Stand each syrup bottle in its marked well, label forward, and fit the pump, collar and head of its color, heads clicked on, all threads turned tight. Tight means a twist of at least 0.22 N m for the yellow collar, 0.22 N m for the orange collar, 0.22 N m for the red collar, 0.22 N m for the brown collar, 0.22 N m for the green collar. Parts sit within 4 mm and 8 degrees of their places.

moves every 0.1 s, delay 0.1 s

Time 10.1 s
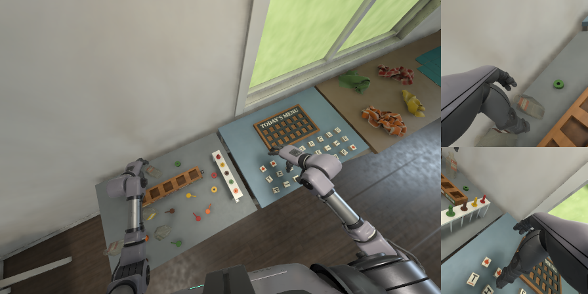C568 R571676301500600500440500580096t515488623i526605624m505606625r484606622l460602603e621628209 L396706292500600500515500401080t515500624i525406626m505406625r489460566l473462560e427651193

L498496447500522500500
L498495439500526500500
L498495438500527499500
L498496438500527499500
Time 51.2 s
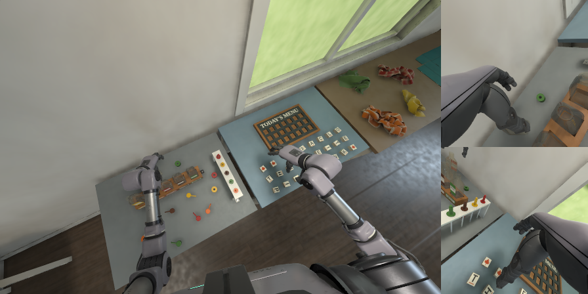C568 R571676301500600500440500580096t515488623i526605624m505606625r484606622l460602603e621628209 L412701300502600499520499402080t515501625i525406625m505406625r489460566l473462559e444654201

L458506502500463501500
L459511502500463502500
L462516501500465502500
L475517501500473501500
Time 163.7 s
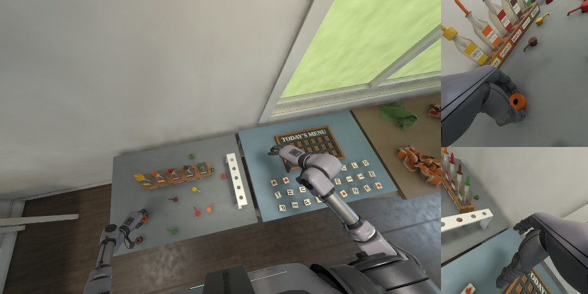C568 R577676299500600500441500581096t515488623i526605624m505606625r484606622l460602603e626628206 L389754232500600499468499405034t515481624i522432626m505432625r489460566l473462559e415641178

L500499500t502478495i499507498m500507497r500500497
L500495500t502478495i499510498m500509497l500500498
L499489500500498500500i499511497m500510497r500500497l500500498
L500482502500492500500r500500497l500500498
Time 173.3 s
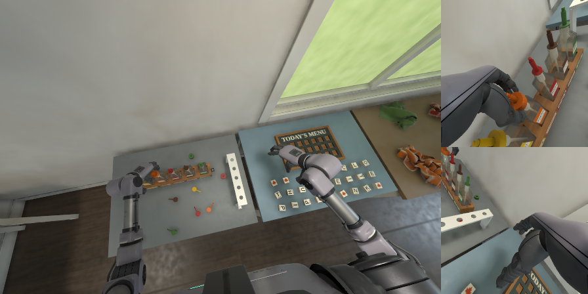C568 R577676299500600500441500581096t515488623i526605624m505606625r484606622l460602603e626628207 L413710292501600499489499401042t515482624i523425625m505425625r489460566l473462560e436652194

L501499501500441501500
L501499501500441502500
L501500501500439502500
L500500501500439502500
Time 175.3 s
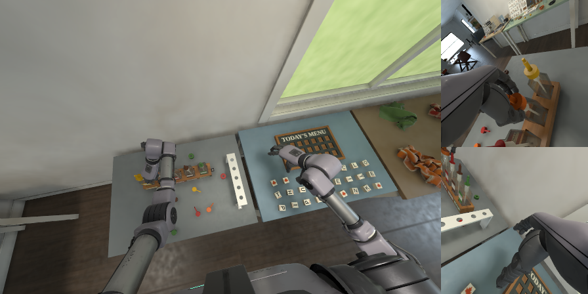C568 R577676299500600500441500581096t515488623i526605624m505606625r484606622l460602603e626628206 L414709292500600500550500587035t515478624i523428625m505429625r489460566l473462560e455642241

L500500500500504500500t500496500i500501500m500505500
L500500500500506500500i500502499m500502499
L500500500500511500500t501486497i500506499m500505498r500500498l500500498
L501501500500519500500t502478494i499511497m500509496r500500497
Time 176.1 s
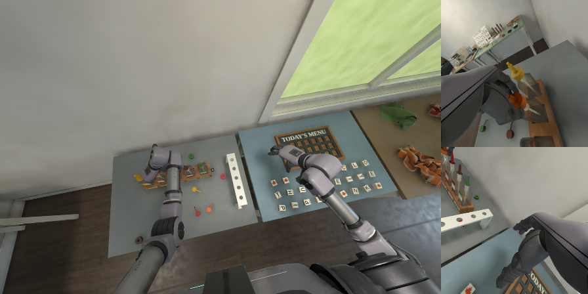C568 R577676299500600500441500581096t515488623i526605624m505606625r484606622l460602603e626628206 L414709292501600500595500532030t515475624i523430625m505431625r489460561l473462556e462649223

L500501500501562500500t502475493m500513496r500500497l500500498
L500501500501562500500l500500498
L500501500501562500500r500499497l500499498
L500501500501562500500
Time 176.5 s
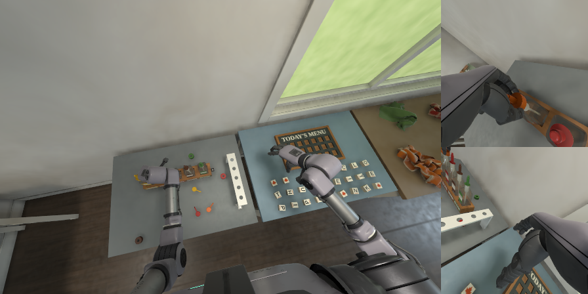C568 R577676299500600500441500581096t515488623i526605624m505606625r484606622l460602603e626628207 L414709292500600499585499448030t515476624i522431625m505432625r488459558l473462554e461654203

L500501500501561499500
L500501500501560499500t502475492r500499499l500499498
L500501500501562499500
L501501500500562499500
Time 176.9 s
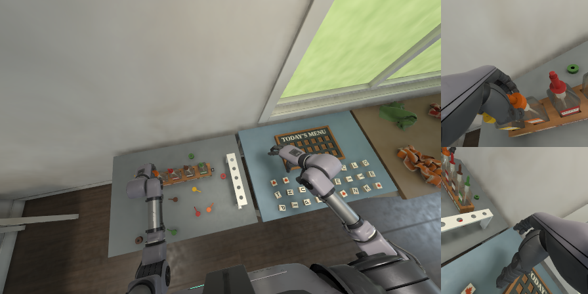C568 R577676299500600500441500581096t515488623i526605624m505606625r484606622l460602603e626628207 L414710292499600499517499401030t515476624i522431625m505432625r488458556l472461551e445653193

L501501500500562499500
L500501501500562498500
L500501500500561498500
L500501500499562498500
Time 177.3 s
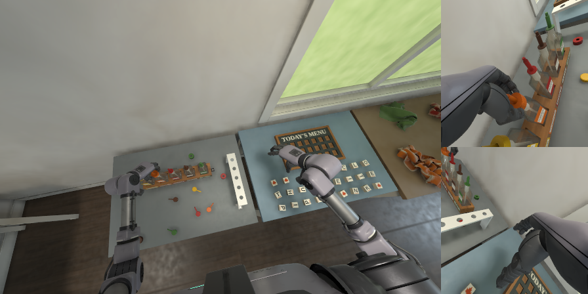C569 R577676299500600500441500581096t515488623i526605624m505606625r484606622l460602603e626628206 L414710292498600500436499423030t515476624i522431625m505432625r488458556l472461551e426648202

L500501500499561499500
L501501501499562499500
L501501500499561499500
L501501500499562499500
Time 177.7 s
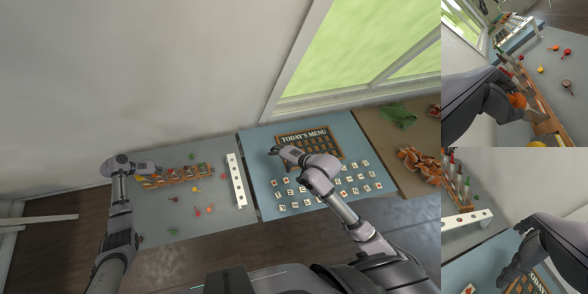C568 R577676299500600500441500581096t515488623i526605624m505606625r484606622l460602603e626628206 L413710292499600501400499498030t515476624i522431625m505432625r488458556l472461551e425642226

L501501500499562500500
L501501500498562500500
L502501500498556500500
L502500500499547501500
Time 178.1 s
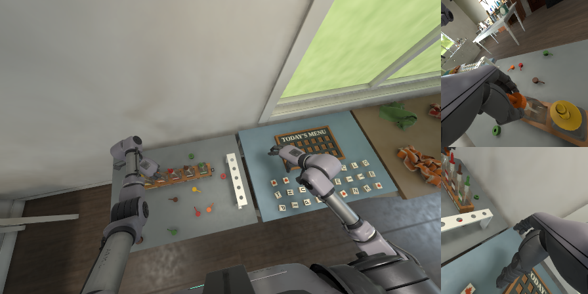C568 R577676299500600500441500581096t515488623i526605624m505606625r484606622l460602603e626628206 L413710292500600501432500573030t515476624i522431625m505432625r488458556l472461551e435633248

L501500499499528501500
L501500500499512501500
hold
hold
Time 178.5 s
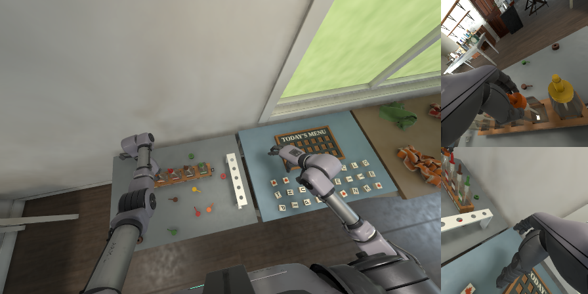C568 R577676299500600500441500581096t515488623i526605624m505606625r484606622l460602603e626628206 L414710292500600500453500588030t515476624i522431625m505432625r488458556l472461551e439632251

L501500500500499500500t501481495i499510498m500509497r500499500l500499500
L500501500500497500500t500493499i500503499m500503499r500499500
L500501500500493500500t500501500i500499500m500499500r500501500l500501500
L500501500500486500500r500501500l500501500
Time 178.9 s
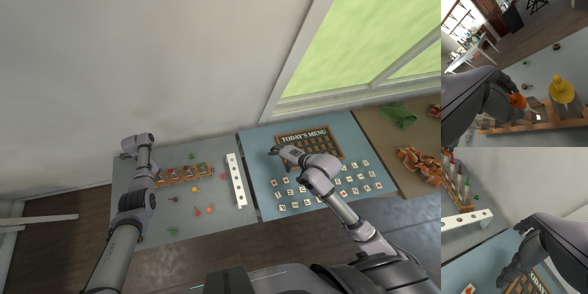C568 R577676299500600500441500581096t515488623i526605624m505606625r484606622l460602603e626628206 L414710292500600500449500586032t515477624i523430625m505431625r488457556l472460551e438632251

L500501499500469500500
L500501499500453500500t501500500i500499500m500499500
L499500499500444500500t500503500i500497500m500497500
L500500499500442499500t501505500i500495500m500495500r500501503l500501502
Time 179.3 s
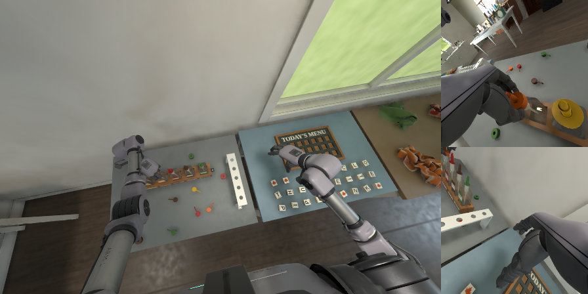C568 R577676299500600500441500581096t515488623i526605624m505606625r484606622l460602603e626628206 L414710292499600500410499544036t515479624i523427626m505429625r488458556l472461551e431637241

L500500499501442499500t500504500r500501505l500501505
L500500500501442499500t500502500i500499500r500502506l500500506
L500500500501441499500r500501506l500501505
L501500500501441499500t500499500l500501503
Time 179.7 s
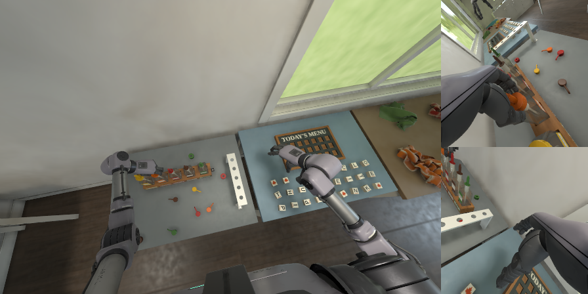C568 R577676299500600500441500581096t515488623i526605624m505606625r484606622l460602603e626628207 L414710292499600499406499466043t515482624i523424626m505425625r489460563l473462557e424645217

L501500499501440499500r500500503l500501502
L501500500501441500500
L500499500502443500500
L500499501502442501500
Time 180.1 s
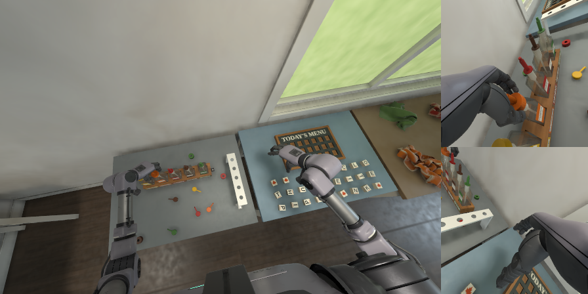C569 R572674299500600500441500581096t515488623i526605624m505606625r484606622l460602603e622627207 L409709292500600499462499407042t515482624i523425626m505425625r489460566l473463559e426649196

L500500500501441501500
L501500501501441501500
L501499500500443501500
L500500500500442501500
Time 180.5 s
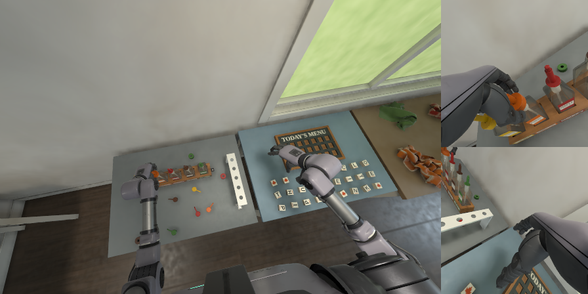C568 R577676299500600500441500581096t515488623i526605624m505606625r484606622l460602603e626628206 L414710292502600499541499409042t515482624i523425626m505425625r489460566l473463559e450654194

L500499501500441502500
L500500501500441502500
L500499501499441502500
L500499501499441501500
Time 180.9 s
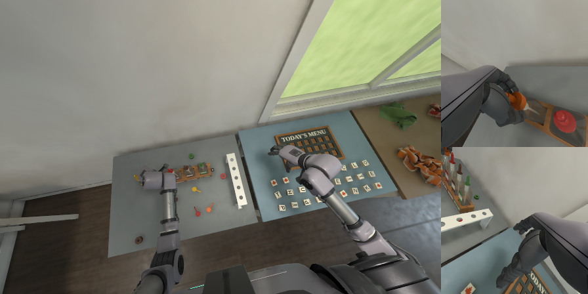C568 R577676299500600500441500581096t515488623i526605624m505606625r484606622l460602603e626628206 L414710292501600500595499469042t515482624i523425626m505425625r489460566l473463559e462653207

L500499502499442501500
L500499501499443501500
L500498500499446501500
L500498500499456501500
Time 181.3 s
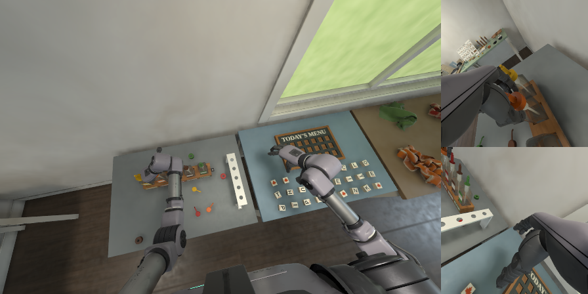C568 R577676299500600500441500581096t515488623i526605624m505606625r484606622l460602603e626628206 L414710292501600501589499546042t515481624i523425626m505425625r489460566l473463559e461648227

L500499499499472501500
hold
hold
hold
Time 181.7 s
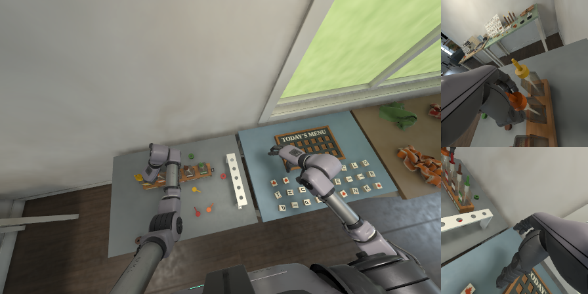C568 R577676299500600500441500581096t515488623i526605624m505606625r484606622l460602603e626628206 L414710292499600501575500566042t515481624i523425626m505425625r489460566l473463559e459646233

L498499501t500498500i500503500m500502500
L498500501500502499500t500495500i499506500m500505500
Lm500505500
L500500500500503500500t500495500i499506500m500505500
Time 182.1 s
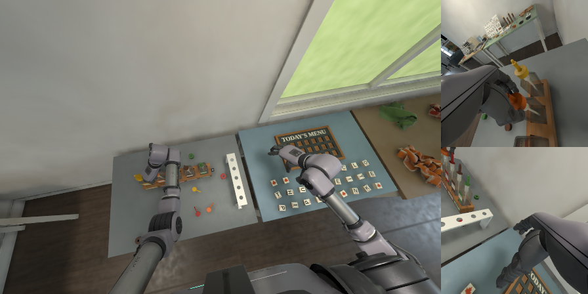C568 R577676299500600500441500581096t515488623i526605624m505606625r484606622l460602603e626628206 L413710292500600500576499565035t515478624i523429626m505429626r489460566l473463559e459646233

L500500500500504500500t500501500i500501500m500506500
L500500500499506500500t500496499i500504499m500502499
L500500500500511500500t501485497i499508498m500505498r500499498l500499499
L501500500500519500500t501475493i499511497m500508496r500500497l500500497
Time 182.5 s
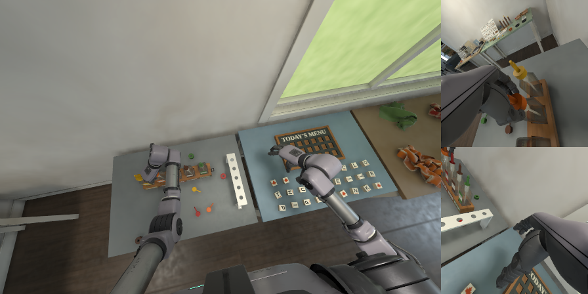C568 R577676299500600500441500581096t515488623i526605624m505606625r484606622l460602603e626628206 L413710292500600500582500557032t516478624i522431626m505431625r489460565l473463559e459647231

L501501500500535500500t501481495i499509497m500507497r500500497
L500501500500552500500t501481495i499511497m500509497r500500497l500500498
L500500499501561500500t502479494i499513497m500511496r500500497l500500498
L500500499501562500500t502476493i499514497m500512496r500500497l500500498
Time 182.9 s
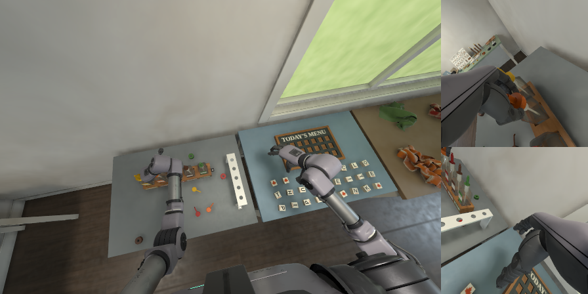C568 R577676299500600500441500581096t515488623i526605624m505606625r484606622l460602603e626628206 L413710292501600499600499498030t515476624i522431625m505431625r489460561l473462556e463652214

L500500500501563500500t502475492i499515496r500499497l500500498
L500500500501562500500m500512496r500499497l500499498
L500500500501561500500t502474492l500499498
L500500500501563500500r500499498l500499498
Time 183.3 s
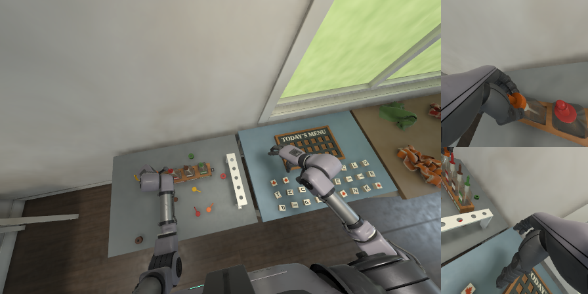C568 R577676299500600500441500581096t515488623i526605624m505606625r484606622l460602603e626628207 L414710292500600499562499422030t515476624i522431625m505432625r488459558l473462553e456654197

L500500500501564500500
L500500500501562499500
L500500500500562499500r500499499l500499499
L500500500500563498500
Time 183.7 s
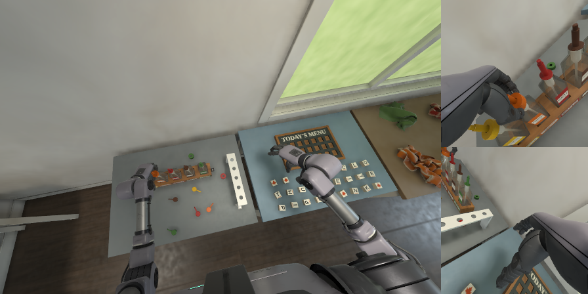C569 R572674299500600500441500581096t515488623i526605624m505606625r484606622l460602603e622627207 L409709292499600499480499402030t516476624i522431625m505432625r488458556l473461552e431650194

L499500500500564498500
L499500500500563498500
L500500500499562499500
L500500501499562499500
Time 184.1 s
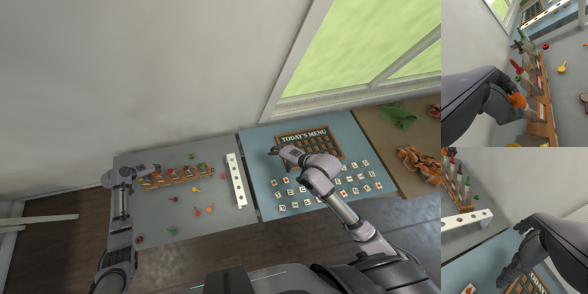C568 R577676299500600500441500581096t515488623i526605624m505606625r484606622l460602603e626628206 L413711292499600500411499454030t516476624i522431625m505432625r488457556l472460551e424646212

L500501501499562499500
L500500500499563499500
L500500500499564500500
L501500500498562500500
